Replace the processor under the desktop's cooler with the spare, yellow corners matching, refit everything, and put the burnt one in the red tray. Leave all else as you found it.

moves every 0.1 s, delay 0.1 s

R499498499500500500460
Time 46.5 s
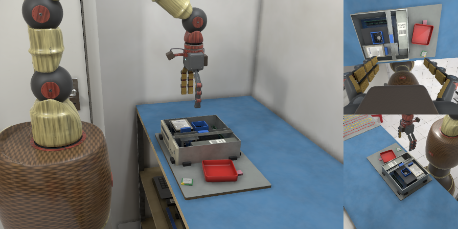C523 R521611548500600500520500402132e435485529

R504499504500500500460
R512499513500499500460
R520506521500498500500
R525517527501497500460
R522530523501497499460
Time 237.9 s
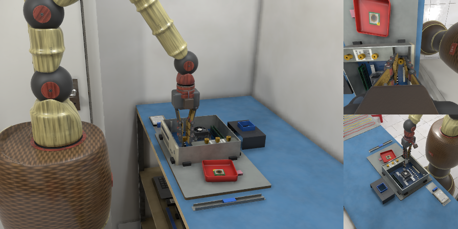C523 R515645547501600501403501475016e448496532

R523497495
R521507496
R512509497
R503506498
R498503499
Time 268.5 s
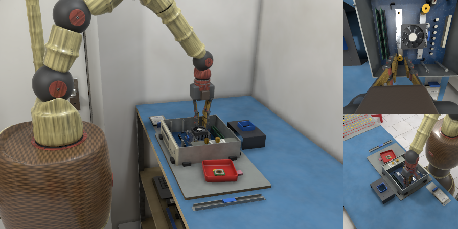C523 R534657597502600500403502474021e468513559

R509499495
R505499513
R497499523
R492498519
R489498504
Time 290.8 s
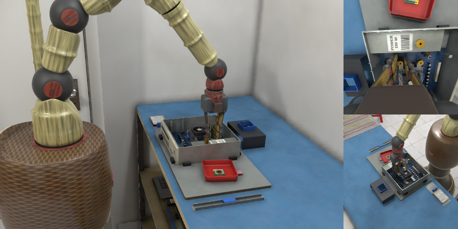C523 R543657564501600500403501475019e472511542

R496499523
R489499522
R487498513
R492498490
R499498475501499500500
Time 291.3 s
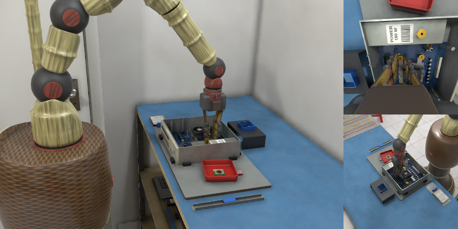C523 R542657570501600500403501475020e471512545

R501499484501492501500
R501499500500484501488
R499499506499475501500
R499499505499470500500
R499499501500479500500
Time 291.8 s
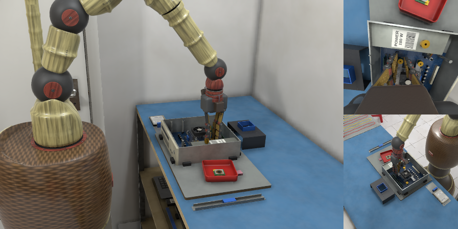C523 R543657566501600501411501454019e472512544

R500499499500492500500
hold
hold
hold
hold
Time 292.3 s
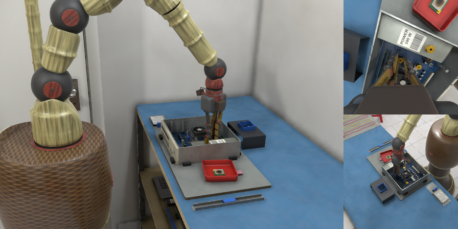C523 R542657567501600500422501438015e472512544

R500498499501515500500
R500498499501531500500
R500498499500538499500
R499498499500500500500
hold
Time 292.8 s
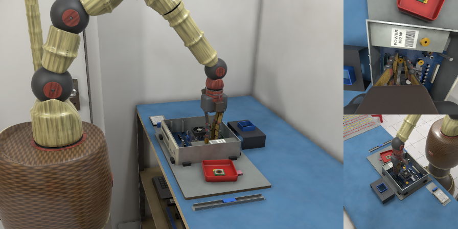C523 R543657567501600500405501468015e472512544

hold
hold
hold
R499498499500499500511
hold
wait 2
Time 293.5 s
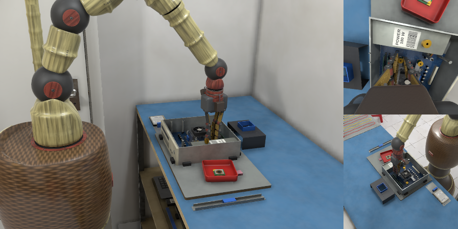C523 R543657567500600500410500455015e472512544

hold
hold
hold
R499495499
R499489499
R499482499
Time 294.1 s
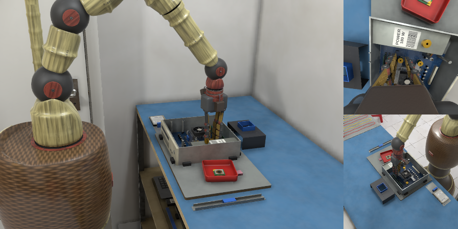C523 R542656567500600500411500455026e472512544

R499478499
R498474497501501500500
R497471494500502500500
R494472484500505500500
R490477473500508500500
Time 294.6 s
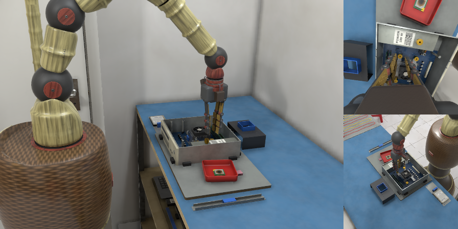C523 R542645566501600500410501456026e466506541

R486486466500510500500
R486494465500511500500
R488502472500509500500
R493509482500506500500
R496509490
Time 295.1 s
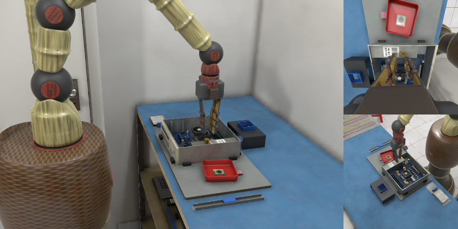C523 R536639551501600501404502472026e459500533

hold
hold
hold
R499499499
R500506499500501500500
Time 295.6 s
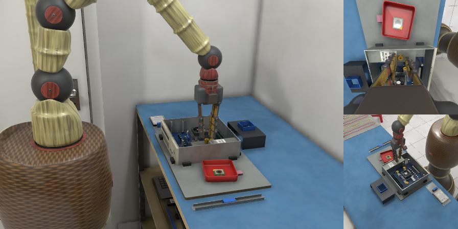C523 R535642548501600501403501474026e459500533

R500512499
R499513499
R499509499500500500500
R499504499
hold
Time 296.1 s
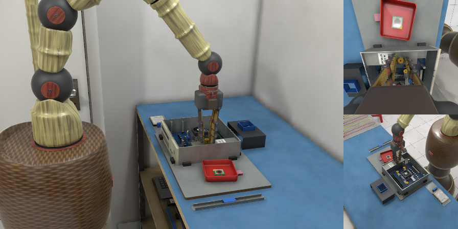C523 R535647548501600501403501475026e462503533

R499498499500500500500
R499498499500500500484
hold
hold
hold
hold
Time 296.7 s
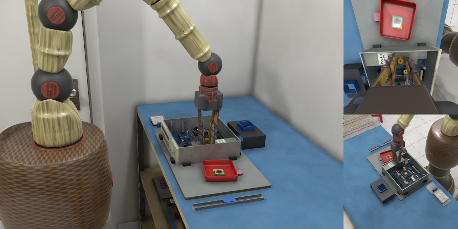C523 R535648548501600500403501475024e463503534

hold
hold
hold
hold
hold
R499495499
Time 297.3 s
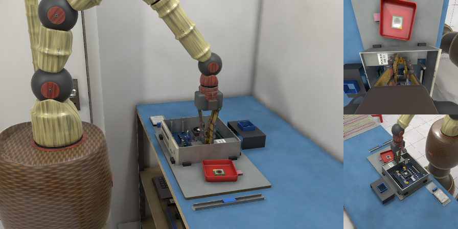C523 R535648548501600500403501475015e463503534

R499489501
R496480508500497500500
R492473518500493500500
R487475531500488500500
R485481541500485501500
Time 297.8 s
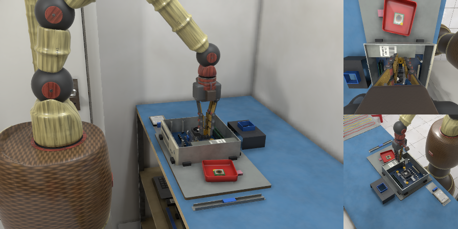C523 R533639554501600500405501468015e458500534

R483489546500483501500
R484492548500482500500
R482495548501482500500
R482498546501483500500
R484509541501484501500
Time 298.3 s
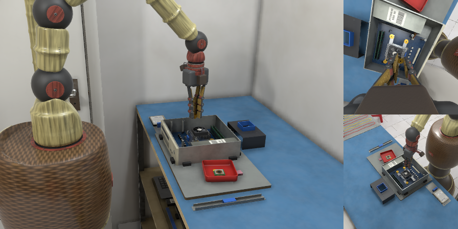C523 R524635579501600499420500440015e452497543

R487520534501487501500
R492529520501492500500
R496532507
R498525500501499500500
R499515498
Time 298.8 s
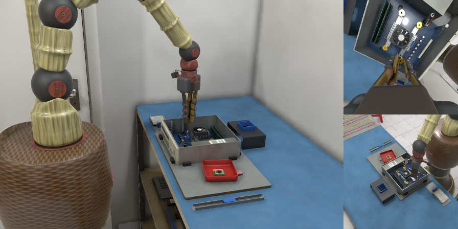C523 R519648592500600499431500428015e455503553

R500508499
R498506499
hold
hold
hold
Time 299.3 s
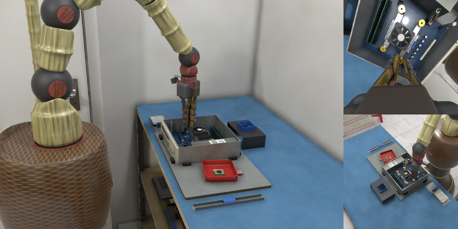C523 R519652592501600500431500428015e458506554

hold
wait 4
R500504499
R500509499
R499509499
R499506499
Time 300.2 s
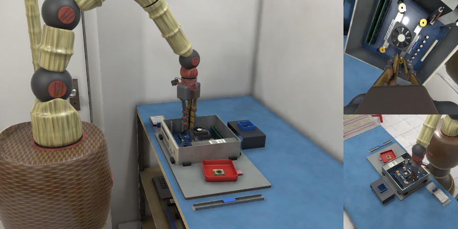C523 R520655592500600500431500428015e459507555

R499504498501500499500
R499503498
R499500499
hold
hold
R499500499500523500500
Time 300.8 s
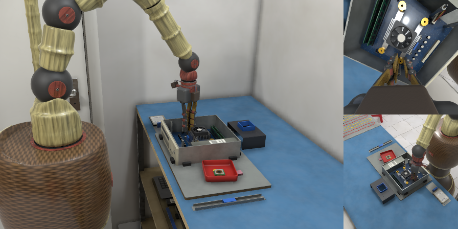C523 R520657592501600500431501428015e460508556

R499500499500546500500
R499500499501554500500
R499500498501551500510
R499500498500533500504
R499500498500513500500
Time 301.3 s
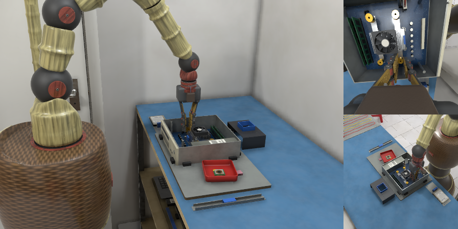C523 R520657592501600501401501490015e460508556

hold
R499499499500498500500
R499498499500486500500
R498497500500475500500
R494497504500480500500
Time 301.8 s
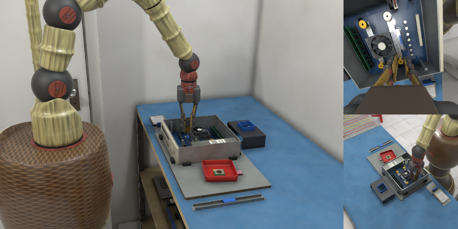C523 R520657592501600500400501493019e460508556

R492497505
R494498494
R498498482
R505498484
R509499495
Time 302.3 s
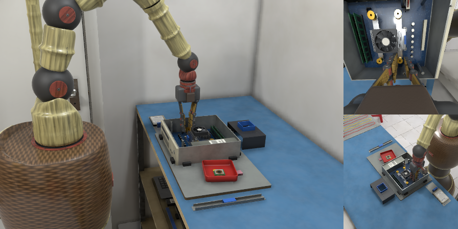C523 R519657591502600501403502475020e459507555

R506499511
R499499521
R493498518
R490498505
R493498485
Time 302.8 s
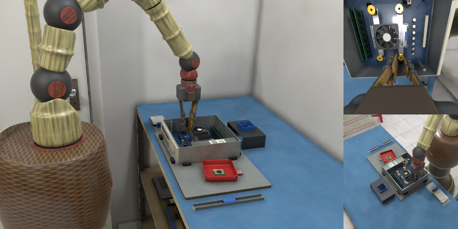C523 R519657596500600500403500475019e460509558

R500498474
R506499479
R510499494
R505499511
R500499522
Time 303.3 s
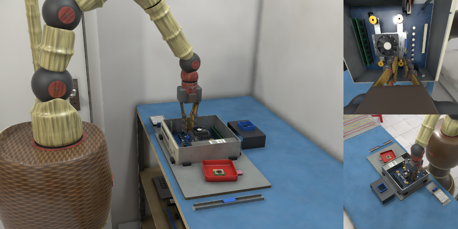C523 R520657590501600501403501475019e461508555

R493498518
R490497504
R493498485
R500498474
R506499479
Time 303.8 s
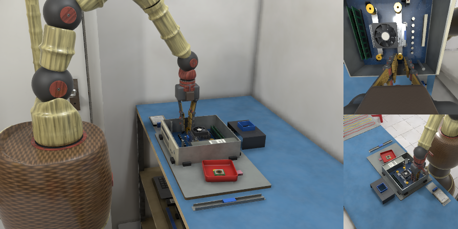C523 R519657594501600500403501475020e459508556

R510499494
R505499511
R500499522
R493498518
R490498504
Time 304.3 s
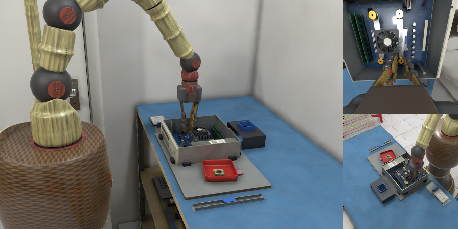C523 R520657594500600500403499475020e461509557

R493498485
R500498474
R506498479
R509498494
R505498512
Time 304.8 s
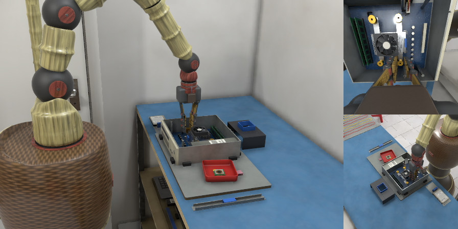C523 R520657590501600501403501475019e460507554

R499498521
R494498518
R490498504
R493498485
R500498474
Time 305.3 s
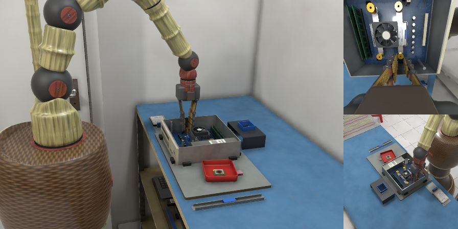C523 R518657596501600500403501475020e460508557

R506499479
R509499494
R505499512
R500499522
R493498517
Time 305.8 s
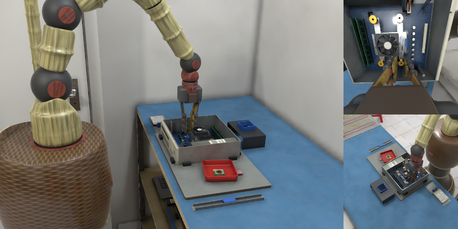C523 R520657591500600500403500475020e461509556

R490498504
R493498485
R500498474
R506498479
R509498495
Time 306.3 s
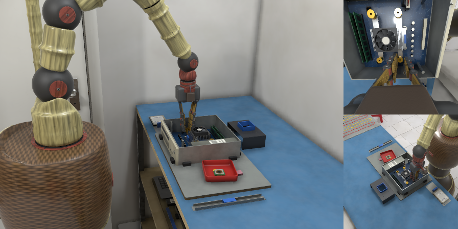C523 R519657591502600501403502475020e459507555

R505499512
R500499521
R494498517
R490498504
R493498486501500499500
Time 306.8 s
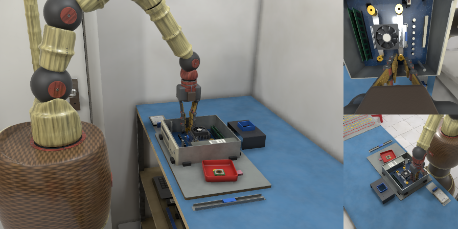C523 R519657595500600500403500475019e461509558

R500498475
R506498479
R509498494
R505499512
R500499521
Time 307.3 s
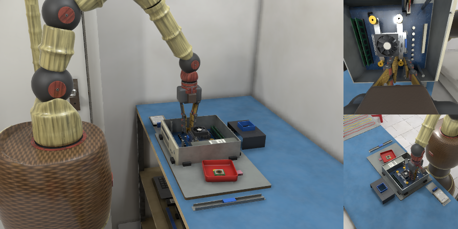C523 R521657590501600501403501475019e461508554

R494498517
R490497504
R493498486
R500498475
R506498480
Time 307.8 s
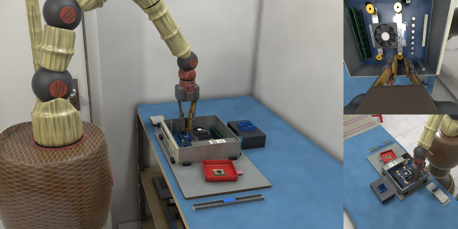C523 R519657594502600501403502475020e459508556

R509498494
R505498511
R501498520500499500500
R499498511500492499500
R499498496501482499488
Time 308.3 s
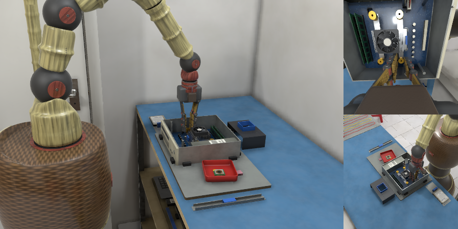C523 R520657593500600500403500475020e461509557

R500498491501467499500
R500498494500456499500
R499497498500468499500
R498497499500488500500
R499498499
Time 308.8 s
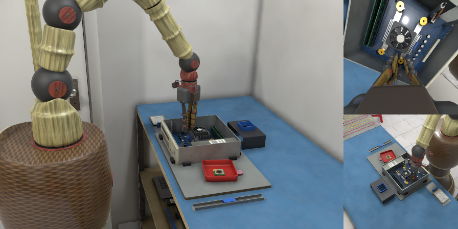C523 R520657592501600501430501429019e460508556

hold
hold
hold
hold
R500498500500515500500
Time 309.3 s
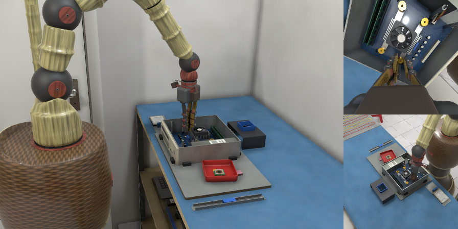C523 R520657592500600500431501428016e460508556

R500498500500530500500
R500498500500537499500
R500498499501538499500
R500498499501538499500
R500498499501535500500
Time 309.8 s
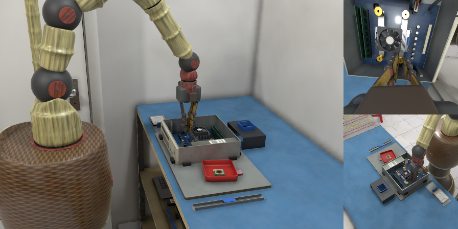C523 R520657592501600500405501468015e460508556

R500498499500522500500
R500498499500509500500
hold
hold
R500498499500501499511
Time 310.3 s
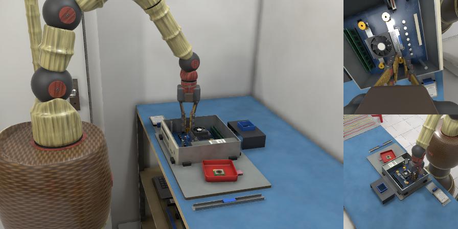C523 R520657592500600500400500501015e460508556

hold
hold
hold
hold
hold
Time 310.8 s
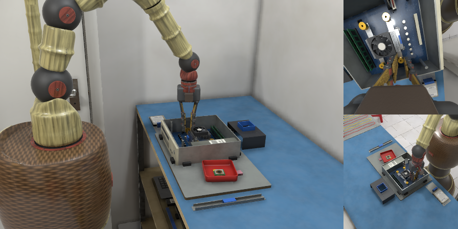C523 R520657592501600500400501501022e460508556

R498495498
R498490498
R499483499
R499479499
R503473499500497500540
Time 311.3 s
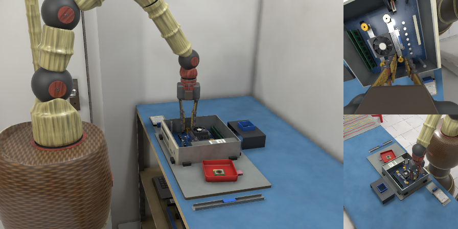C523 R520653592501600500400501502026e458506554

R509466499500491500540
R521466499500482500540
R533473499500472501540
R540483499500466501540
R543492499500464500500
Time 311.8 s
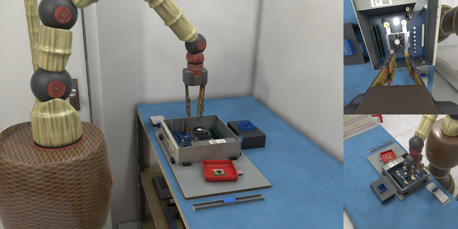C523 R528638592501600501403501476035e457502551

R542496499500463499500
R541497498500463499500
R541498498500463499500
R541499498500463499500
R541501499500463499500
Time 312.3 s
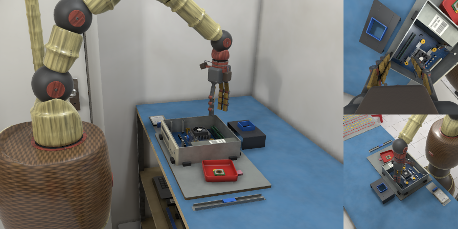C523 R551636592500600501440501420068e471510553

R542502499500463499500
R541506499500463499500
R540510498500464499500
R533515498500470499500
R522519499500480499500
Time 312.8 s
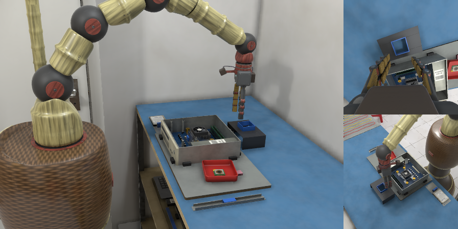C523 R574639592500600500505500400068e486524555

R510515499500489499500
R502507499
hold
hold
hold
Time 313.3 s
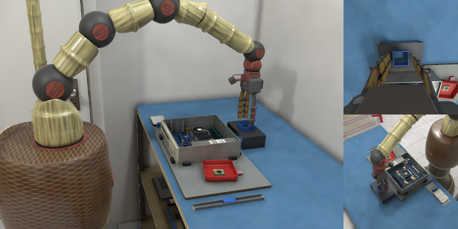C523 R581646592500600500525500403068e491531556

R499500498500500499500
R498502498
R498507499
R499511499501500500482
R499512499
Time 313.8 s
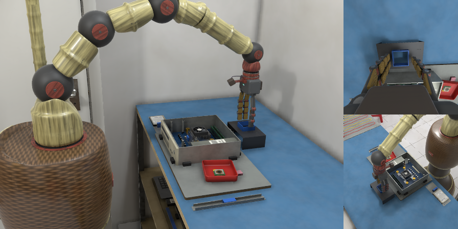C523 R580648592501600500525500403068e491532557

R499509499
R499503499500500499500
hold
hold
hold
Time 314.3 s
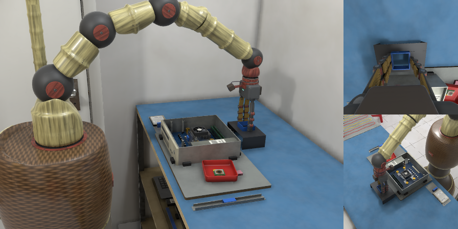C523 R580652592501600501525500403054e492534557

hold
hold
hold
R499494499
R499488498
R498473498
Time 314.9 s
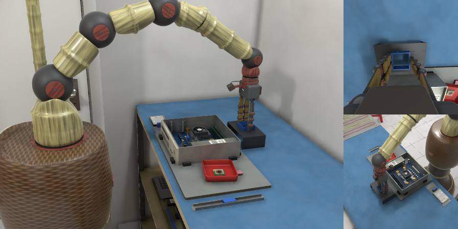C523 R580652592501600501525500403054e492533557

R496459498
R491449497
R484448495
R473454493
R462463490
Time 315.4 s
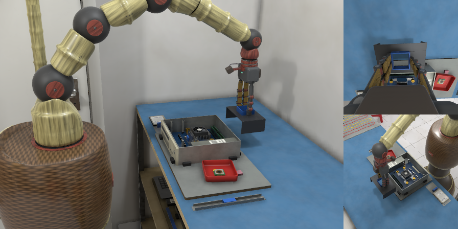C523 R577632591502600501525500403054e485521554

R453478487
R448490486
R445499486
R446501486
R448506486
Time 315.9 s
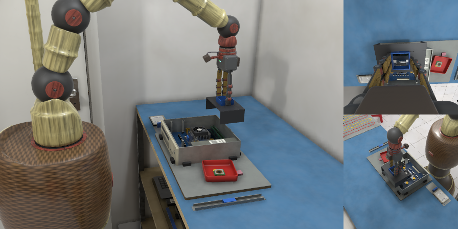C523 R553622585502600501525500403054e465503547

R452511487
R465516491
R479518494
R491512497
hold
